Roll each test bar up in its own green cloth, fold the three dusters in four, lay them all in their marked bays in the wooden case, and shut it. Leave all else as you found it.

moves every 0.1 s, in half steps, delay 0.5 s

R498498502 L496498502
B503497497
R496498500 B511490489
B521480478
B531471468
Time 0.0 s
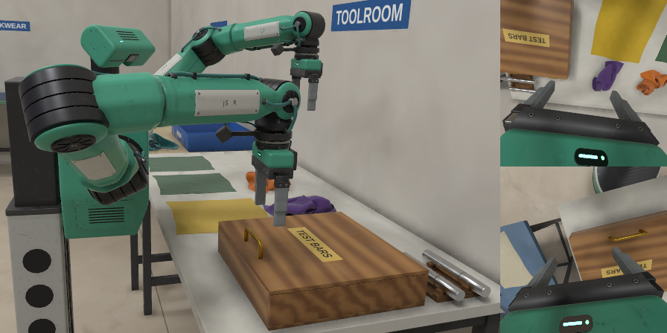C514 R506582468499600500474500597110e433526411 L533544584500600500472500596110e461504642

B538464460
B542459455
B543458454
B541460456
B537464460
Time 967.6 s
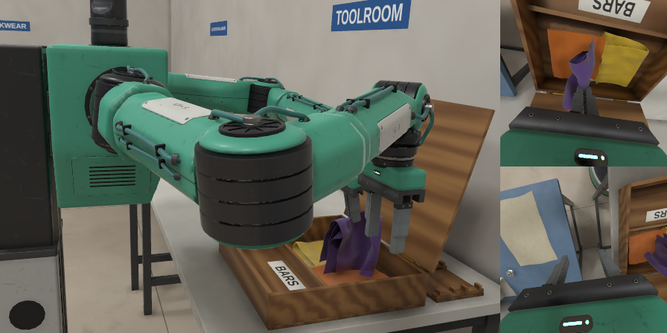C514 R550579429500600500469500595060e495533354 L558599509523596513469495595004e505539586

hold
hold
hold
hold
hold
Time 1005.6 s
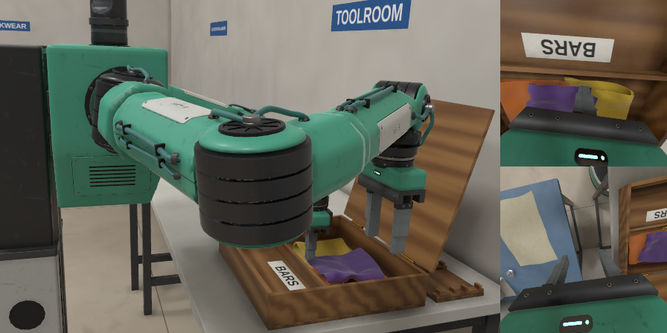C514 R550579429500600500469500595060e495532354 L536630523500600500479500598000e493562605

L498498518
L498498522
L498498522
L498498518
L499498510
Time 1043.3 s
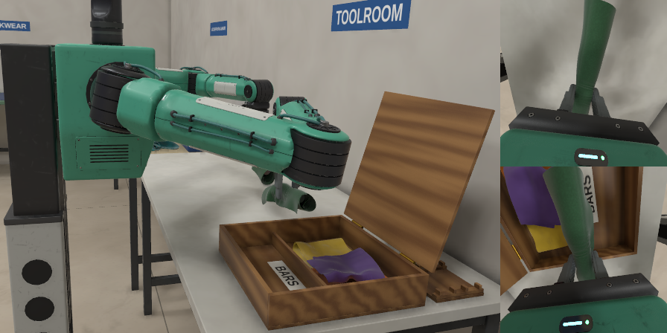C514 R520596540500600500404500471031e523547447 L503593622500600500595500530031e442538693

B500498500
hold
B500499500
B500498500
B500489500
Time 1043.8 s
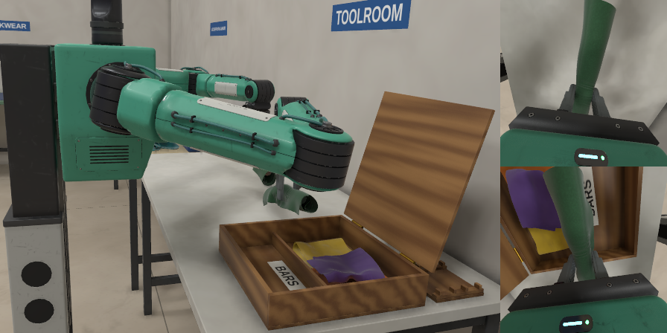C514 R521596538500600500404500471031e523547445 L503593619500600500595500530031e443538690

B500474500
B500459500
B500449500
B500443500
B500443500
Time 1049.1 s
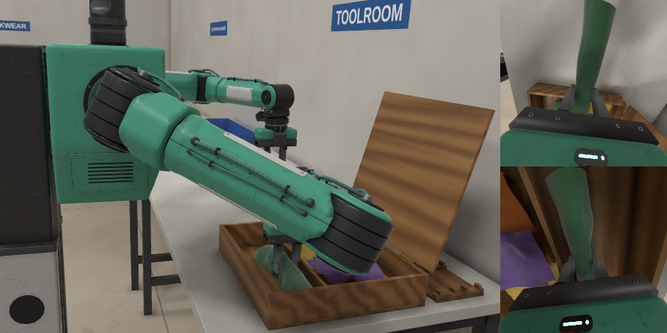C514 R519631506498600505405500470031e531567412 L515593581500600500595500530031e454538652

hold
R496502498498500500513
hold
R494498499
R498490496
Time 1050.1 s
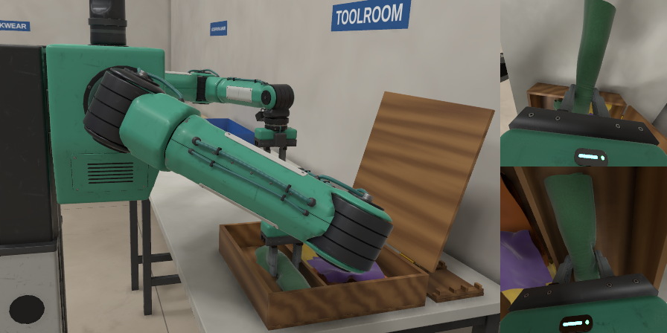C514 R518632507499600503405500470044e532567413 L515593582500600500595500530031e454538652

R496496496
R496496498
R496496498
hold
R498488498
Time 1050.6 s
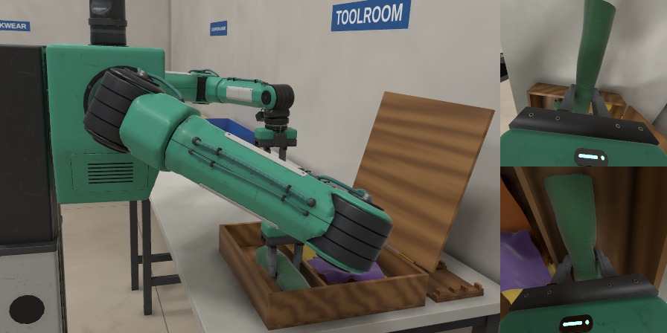C514 R518632506499600503405500470055e532567413 L515593582500600500595500530031e454538652

R498476498
R498460498
R498448498
R498438498
R498432498
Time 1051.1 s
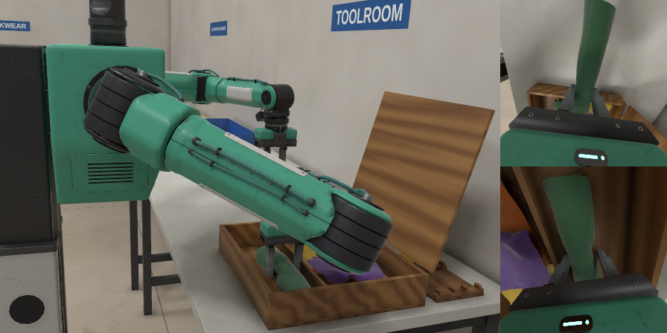C514 R517631506499600503405500470055e532567413 L515593581500600500595500530031e454538652

R499428490
R504424476
R510418457498500500500e501444462
R515414442496500498500e496438450
R517420442496500498500e489448449
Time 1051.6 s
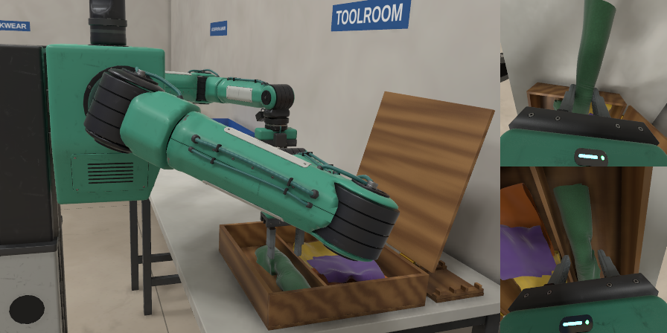C514 R518619506499600503405500470055e533562413 L515593581500600500595500530031e454538652

R513436449e484466457
R507460467498500500500e490480475
R501484486
hold
hold
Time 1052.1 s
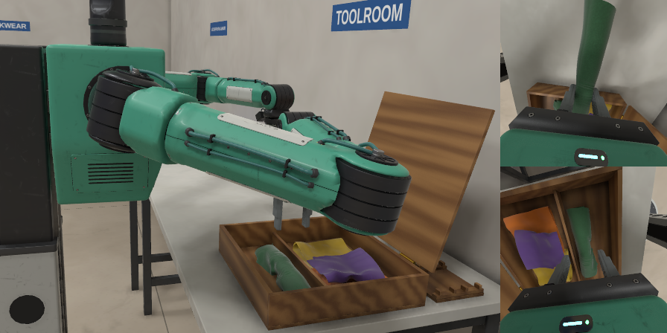C514 R521598497500600501405500469055e534550405 L515593581500600500595500530031e454538652

hold
R508486475500500500497 L495492488
R519472448500500500495 L494492480
R528462427 L495490470
R531458417500500500497 L495490466
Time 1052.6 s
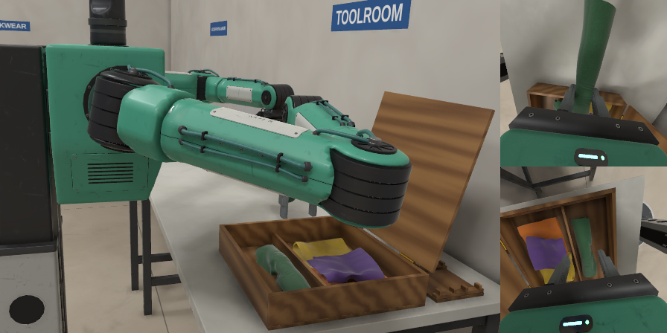C514 R522591491500600500405500470055e532544399 L515593581499600500595501530031e454538652

R534456413 L495492464
R537452414 L494494460500500498500
R537452418 L492494455
R535454425500500498496 L491494449
R538454432 L490494439498500500500
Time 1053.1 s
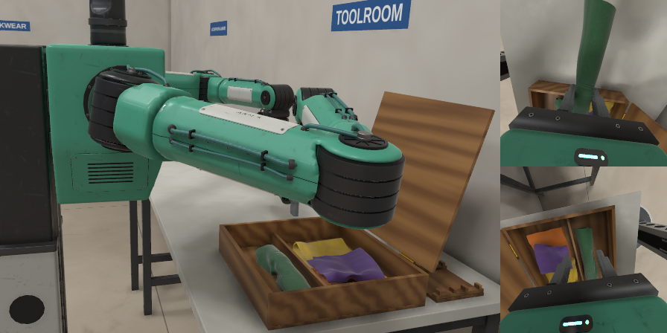C514 R527585480500600500405500469047e527541389 L514592577500600500595500530031e457538651

R541454440 L488496429496500500500
R545454446498500500500e485480485 L487498421496500498500
R546454450498500500497 L487498417496500498500e554506451
R541460460 L484498413496500498500e555508445
R529470469 L484498411496500498500e555508441
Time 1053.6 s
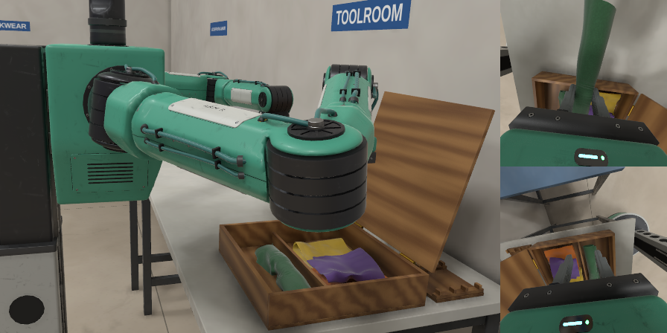C514 R538573458500600501405500469043e512535372 L513593565500600500595500530031e464539646

R515482485 L484502413496500498500e553512437
R502492496 L487500417496500498500e549510437
L487502421494500499500e543510438
L487502427e537510442
L488502437496500498500e531510445
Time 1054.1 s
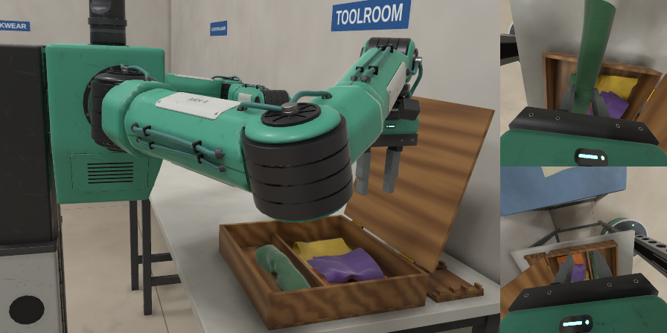C514 R550562445500600500405500469040e506531366 L510594543501600498595500530031e478542634

L491502445496500498500e524512456
L492508455e519514462
L492512461496500498500e515512465
L493518464496500498500
L493522464496500498500
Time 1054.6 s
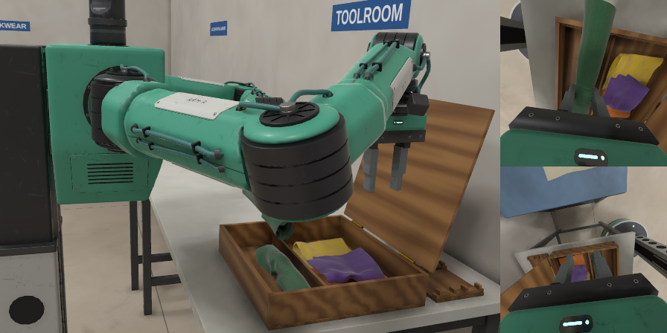C514 R551561444500600500405500469040e506530366 L508596521502600495595500530031e491545617

L493526468496500498500
L494524472
L496518480496500500500
L497512484
L497504492
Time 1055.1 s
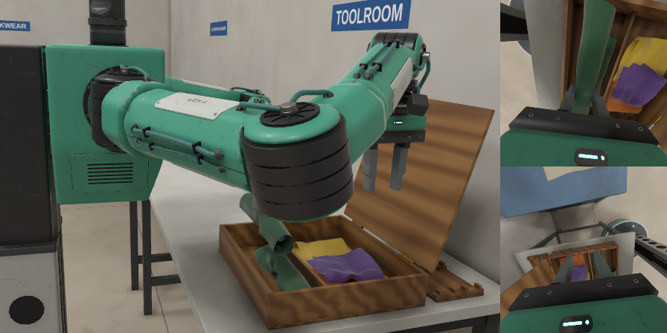C514 R551561444500600500405500469040e506530366 L506601509503600492595500530031e496549607

hold
hold
hold
hold
hold
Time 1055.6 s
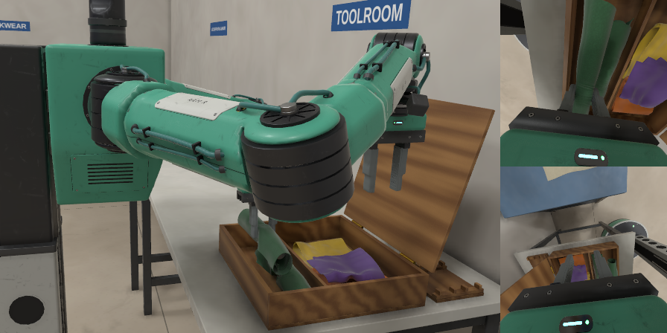C514 R551561444500600500405500469040e506530366 L506608503503599490595500530031e497554601

R496496504 L496492504
hold
L498492502
hold
R496498500
L496494502
L498506502
L500522502
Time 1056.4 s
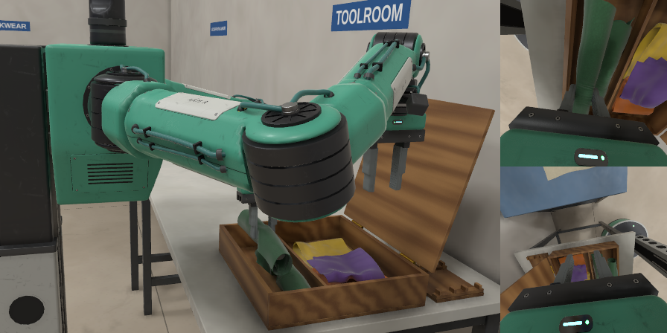C514 R551561444500600500405500469040e506530367 L506609503503599490595500530031e497554601

L500534502
L500538502
L500538502
L500536502
L498534502
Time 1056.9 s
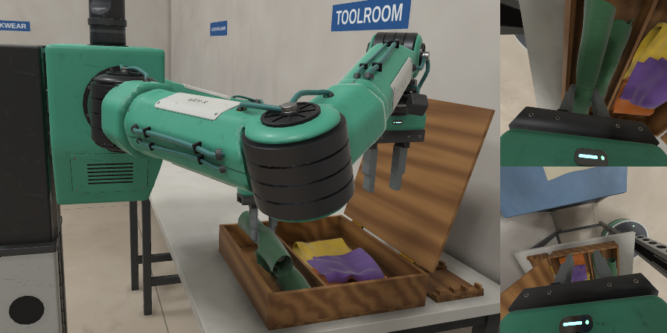C514 R551561444500600500405500469040e506530367 L506610503503599490595500530031e497555601

L498530502
L498524502
L498520500
L494516499502500500500
L492512499506500501500e507500483
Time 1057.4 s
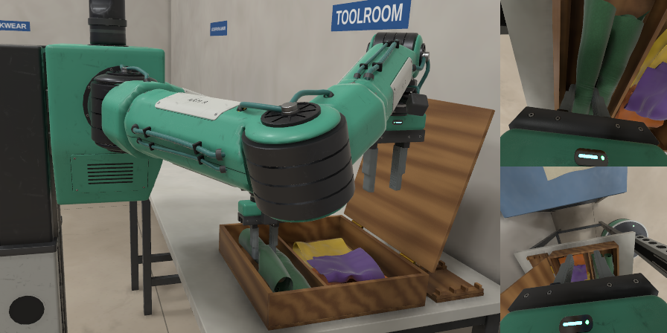C514 R551561444500600500405500469040e506530367 L507622503503599490595500530031e495561601

L492508499508498501500e510496479
L492506499508500501500e508498479
Le503502488
L496496502502500500500
hold
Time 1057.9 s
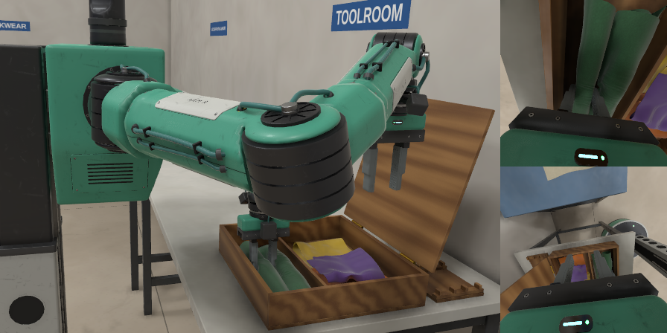C514 R551561444500600500405500469040e506530367 L506630503503600492595500530031e494566600

hold
hold
hold
L496502500500500502510
L496502500500500502507
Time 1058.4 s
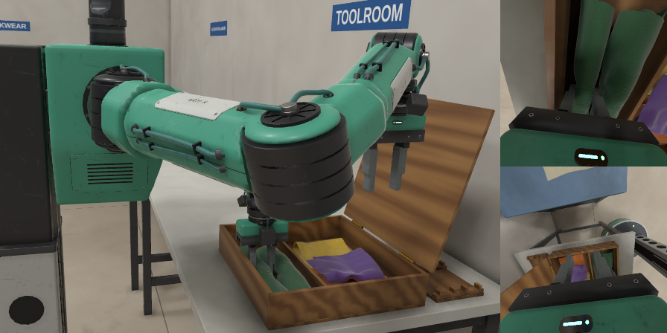C514 R551561444500600500405500469040e506530367 L505632503502600496595499531031e495566597

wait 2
L498500502500500500504
hold
L498498502
hold
L498496500500500498504
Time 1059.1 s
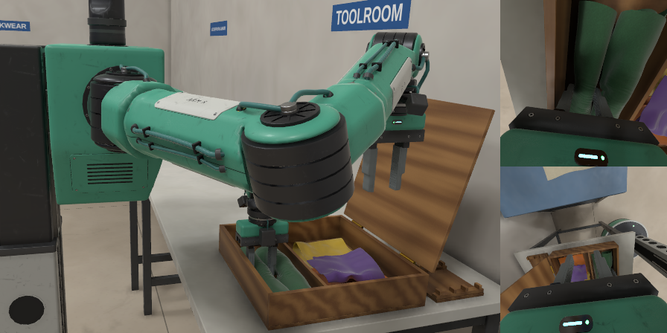C514 R551561444500600500405500469040e506530367 L505632503501600496595500531038e495566597

hold
hold
hold
L498496502
L498486502
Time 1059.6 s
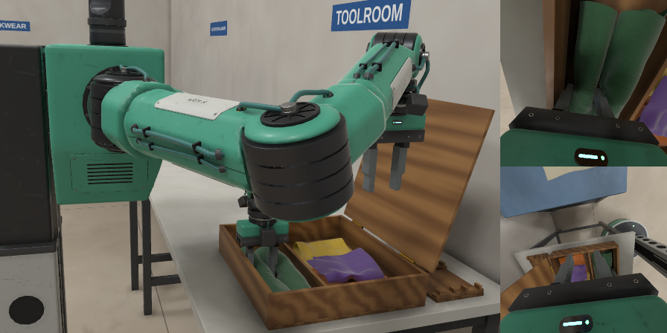C514 R551561444500600500405500469040e506530367 L505632503501600497595500531046e495566597

L496476502
L496466500
L496458500
L498450502e510468501
L498446502
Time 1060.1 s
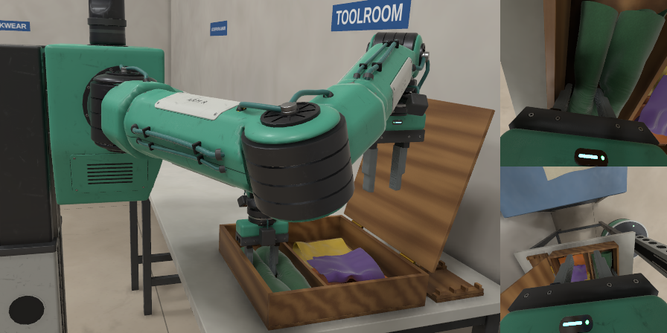C514 R551561444500600500405500469040e506530367 L505632503501600497595500531046e495566597

L496442502
L497438506
L499432516502500500500
L501426528502500502503
L502424540502500502500
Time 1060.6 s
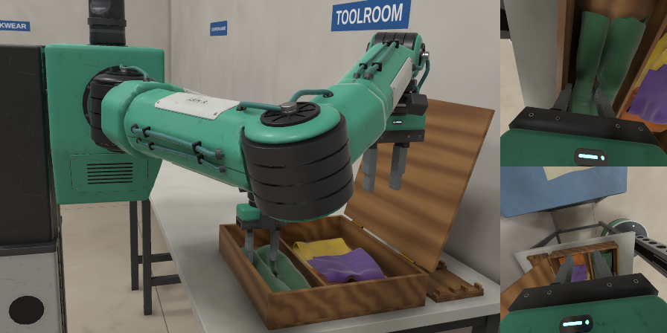C514 R551561444500600500405500469040e506530367 L505621503502600496595500531046e497561597

L502424548504500502503
L502434548
L501450538504500500500
L500472522
hold
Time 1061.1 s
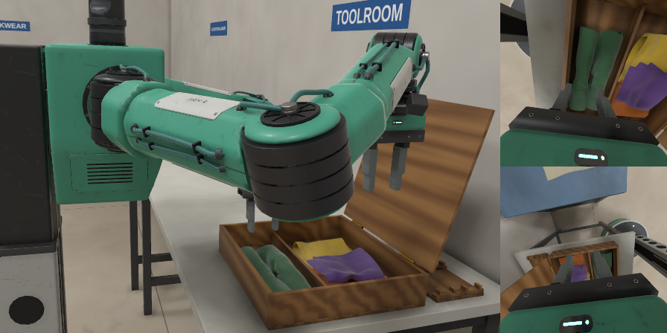C514 R551561444500600500405500469040e506530367 L506604507501600497595500531049e498551600

hold
hold
hold
hold
L498500502
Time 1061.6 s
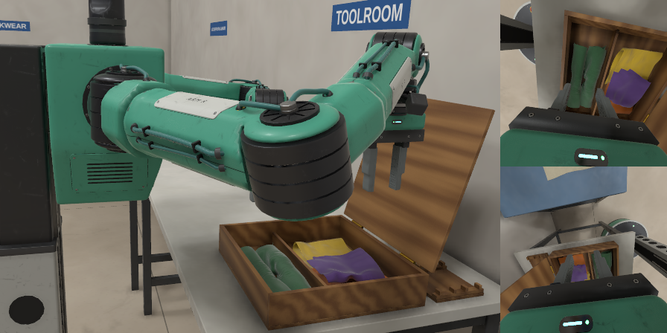C514 R551561444500600500405500469040e506530367 L507591516501600500595499531050e497542608

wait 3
L515508511500492500503
L536518519500484500505
L551526528500476500500
L555530529498474500503
L555532527498474500500
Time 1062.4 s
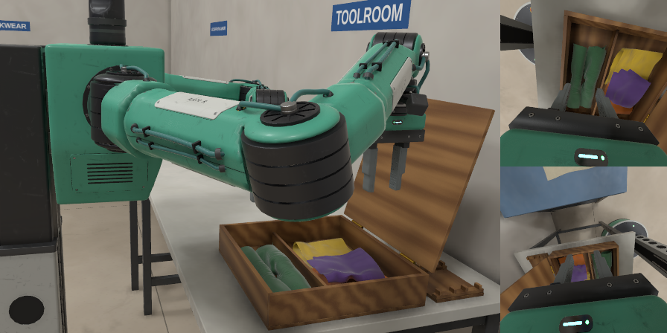C514 R551561444500600500405500469040e506530367 L507591516500600500595499531050e497542608

L554534525500474500500e495512507
L552540521500476498500e498510500
L548544518500478498500e498522496
L546552518500478498500e497528494
L546556516500478500500
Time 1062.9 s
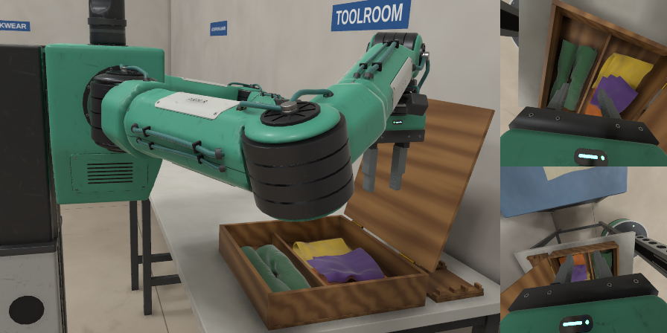C514 R551561444500600500405500469040e506530367 L518597521500600500588500547058e495545611

L543556514500480500500
L537552513500482498500
L531542511500486498500
L521532508500490498500
L510516505
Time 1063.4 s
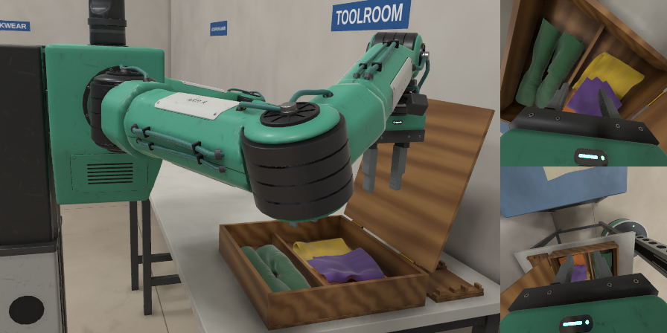C514 R551561444500600500405500469040e506530366 L532610527500600500576500565058e493550612

hold
L498498500500500500500
hold
L498500502
L500512502
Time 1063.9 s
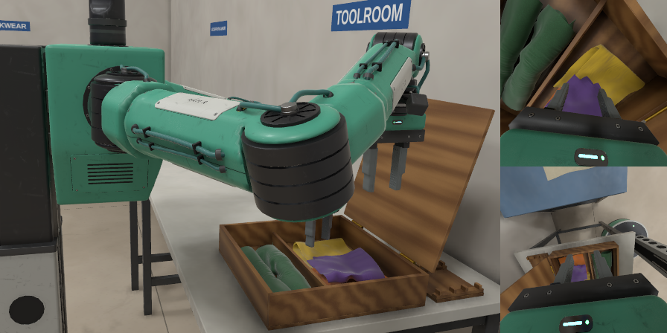C514 R551561444500600500405500469040e506530367 L541622529500600500566500575058e493557609

L504526502500500500497
L504532500
L504530502
L502516502
L500504502
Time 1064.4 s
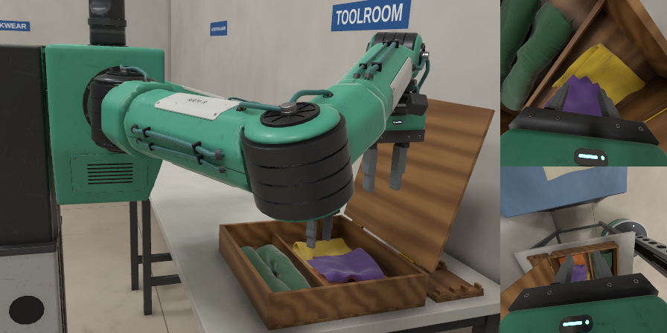C514 R551561444500600500405500469040e506530367 L542623529500600500566500575058e493557609

hold
hold
hold
hold
L496506500
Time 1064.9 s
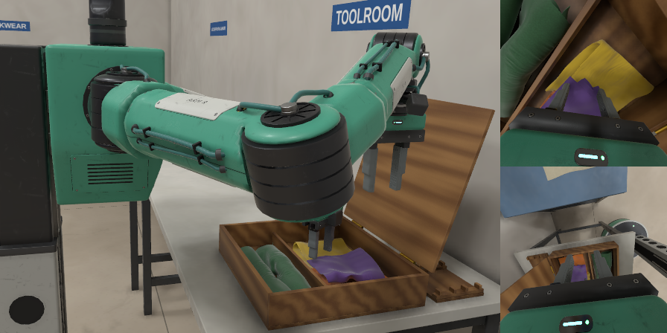C514 R551561444500600500405500469040e506530367 L543630529500600501566500575055e493561607

L496514500
L498516500
L498514502
L498508502
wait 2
L498502502
hold
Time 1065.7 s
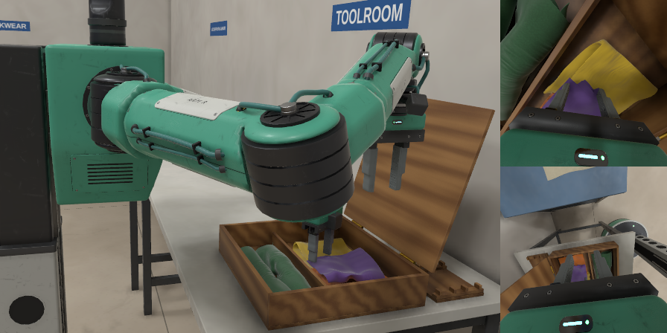C514 R551561444500600500405500469040e506530367 L543632529500600501566500575055e493562606

L498502500
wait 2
L498502502502500498500
L498502502504500496493
hold
L500502504502500498492
L503502508
L503502510502498500495
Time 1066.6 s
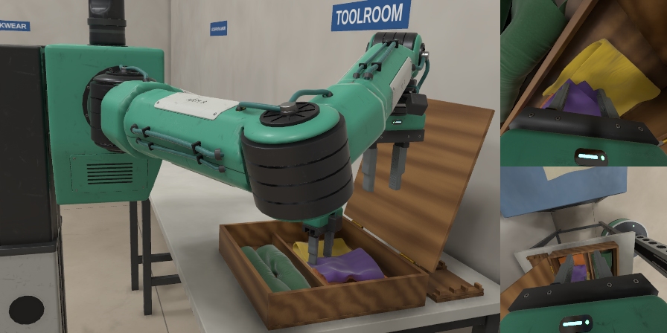C514 R551561444500600500405500469040e506530367 L543634529500600500566500575055e492563606

L505502512
L505502510502500500494e504492498
L503502510
L503502508
hold
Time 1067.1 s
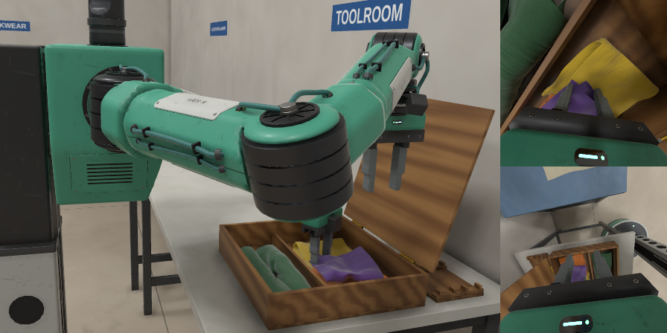C514 R551561444500600500405500469040e506530367 L544634530502600502567497575042e492563606

hold
hold
L498494504
L498486504
L498476502
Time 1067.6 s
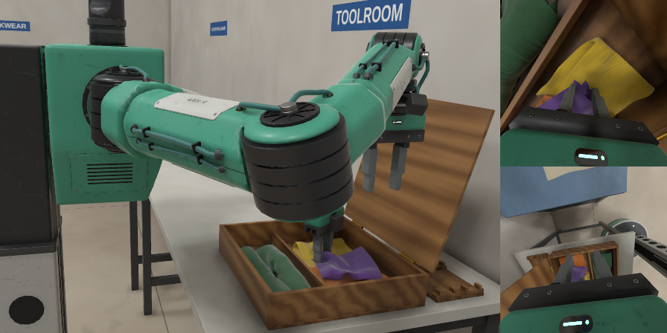C514 R551561444500600500405500469040e506530367 L545634531502600503566497575032e493562607

L496466500500500498504
L494450499
L491434495498500500500
L489416491498500502500
L489408489498500504505e512456499
L489414487496500504500e510458499
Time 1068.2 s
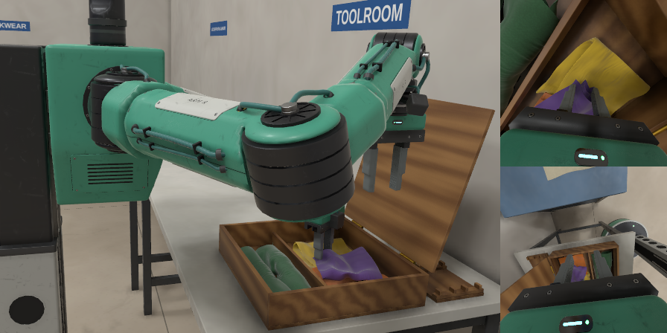C514 R551561444500600500405500469040e506530367 L545631532502600503566497575031e493560607

L489432489
L492462497
hold
L498498502
hold
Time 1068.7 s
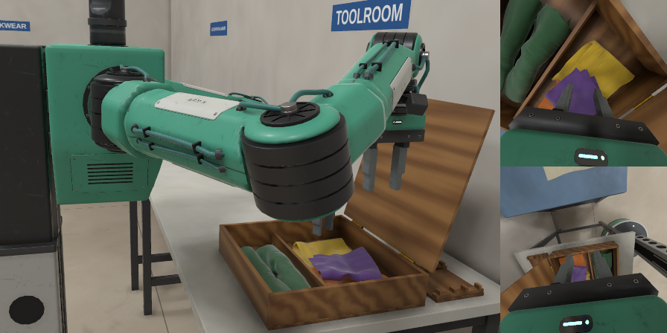C514 R551561444500600500405500469040e506530367 L544613530501600502566498575040e494552609

R498496502 L494494503500500500505
R500486502 L478474520500494500500
R504474504 L457452540500488500505
R507464505 L443442553500484500500
R507458505 L437444560500482500503
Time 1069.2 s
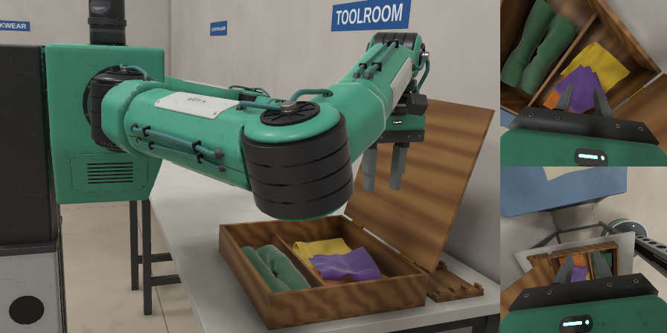C514 R551561444500600500405500469040e506530366 L543604528500600500566500575040e495548609

R510452505500500500500 L433454562500480500500e458476566
R512450505500500500497 L429466563500478500504
R512448505e518478517 L425474563500474500500
R512446505e516466517 L422480567500470502503
R512444505e514462517 L418482570500468502500
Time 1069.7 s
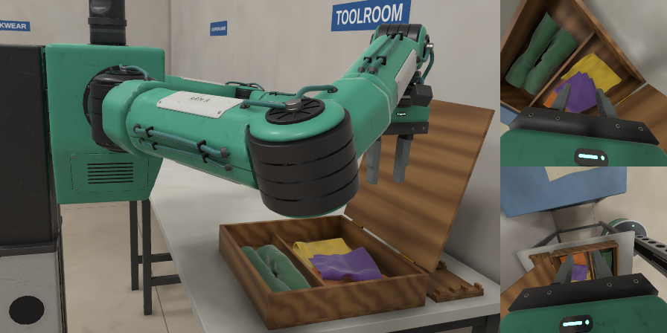C514 R553557444500600500405500469040e508529368 L535595535500600500560500580050e491544617

R513446507e511462515 L416482570500468502503
R510450505e512464517 L418484568500470500500
R510452505e510460517 L423486563500470500504
R510458503e505462514 L429488557498472502500
R510462503e503466512 L438490552500474502503
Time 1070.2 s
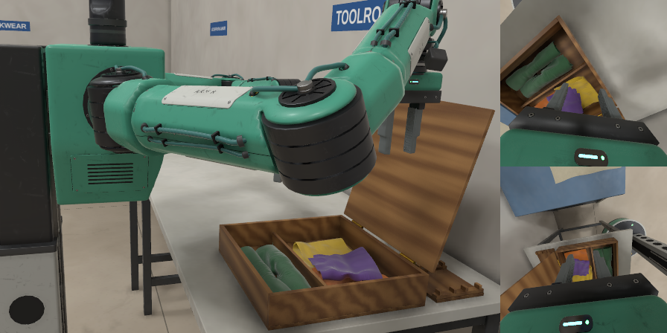C514 R557544445500600500405500469037e512524372 L517587552501600500541499591060e477540636

R506468503e503470512 L449492541500480502500
R504476504e503478510 L460492530500486500500
R502486500 L478494518500492500500
hold
hold
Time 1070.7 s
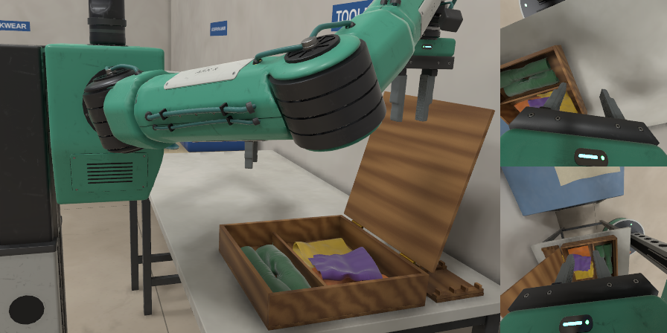C514 R561531446500600500405500469037e514513375 L497582569501600500514500599067e456538652

hold
hold
hold
B501503500
B503514500
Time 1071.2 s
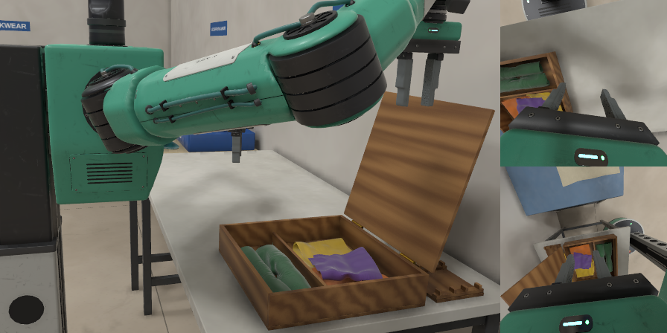C514 R562526447500600500405500469037e514509377 L488581576500600500503500600070e444537657

B507528500
B510542499
B513551500
B514557500
B514557500
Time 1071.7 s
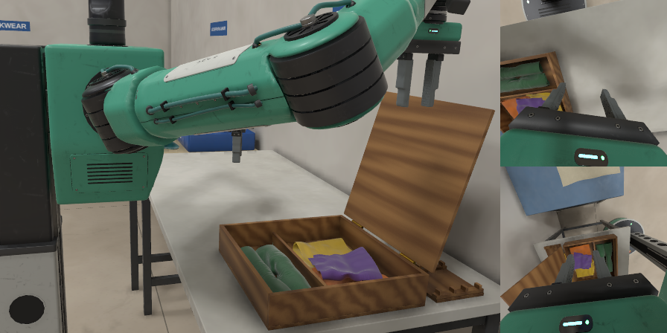C514 R562526447500600500405500469037e514509377 L488581576500600500503500600070e445537657

B513553500
B511545500
B508533500
L497498494 B504519500
hold
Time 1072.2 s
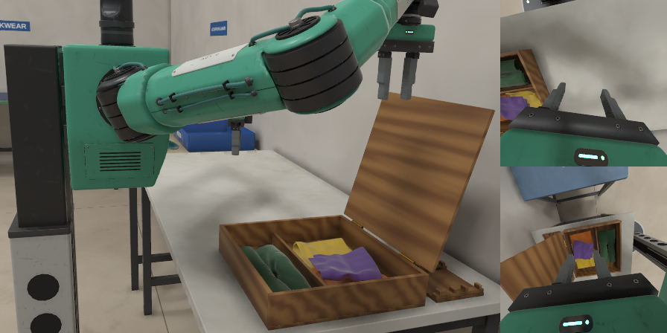C514 R561526474500600499405500469037e513509401 L487581603500600500503500600070e443537681

hold
hold
hold
R497496510500500500500
R497496508
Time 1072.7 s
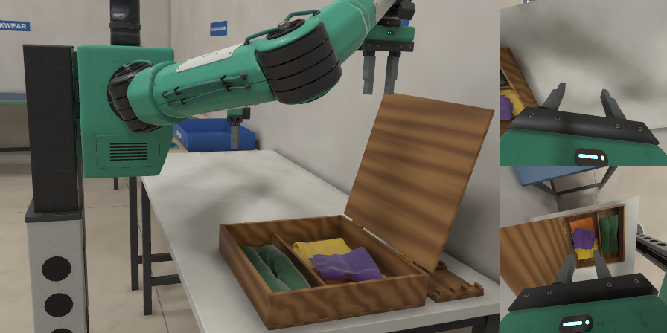C514 R559525494500600499405500469037e511509422 L486581622500600500503500600070e442537702

hold
hold
hold
hold
R510494521500500502500e512478521
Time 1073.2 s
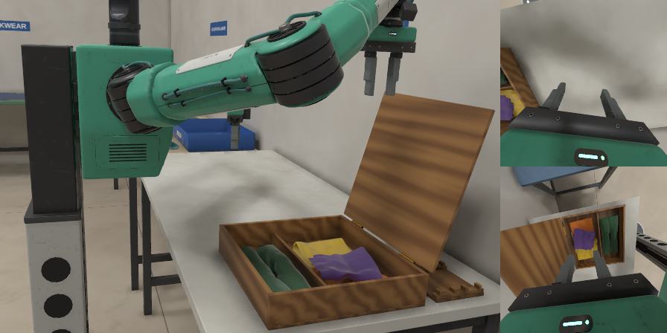C514 R560526492500600500405500470037e511509422 L486581621500600500503500600070e442537702

R524490544498500504500e522456540
R536484561498500504500e527436558
R542482571498500504500e530434572
R547482576499500506500e534434585
R549480580497500506500e539448597
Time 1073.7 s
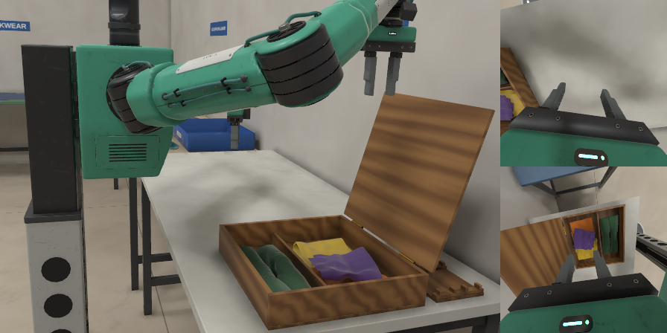C514 R560526492500600500405500470037e511509422 L486581621500600500503500600070e442537702

R549480580497500506500e543466603
R549482578499500506500e541478605
R547484572499500506500e529472604
R540486565498500504500e521474601
R531486553498500502500e518486585
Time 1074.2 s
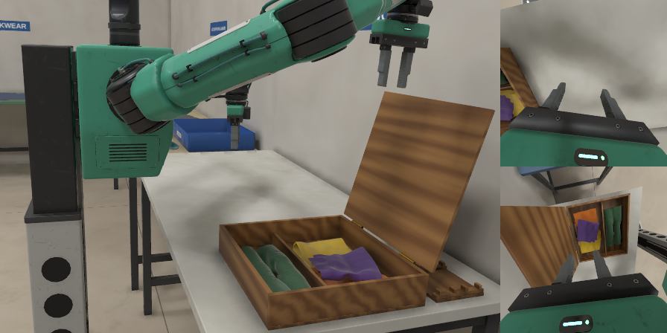C514 R571522510494600498405493470037e518494437 L486581621500600500503500600070e442537702

R521488538500500502500
R510494519
hold
hold
R498498496
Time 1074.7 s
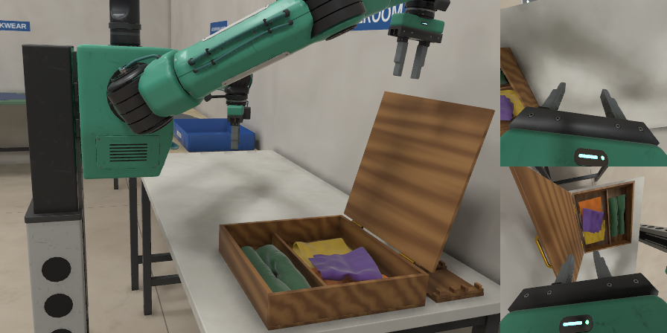C514 R584518529488599496406487470037e526485464 L486581621500600500503500600070e442537702

R502498500500500500493
R526502504502500496500
R551506506501500492493
R565512508501500492500
R567514508501500492500
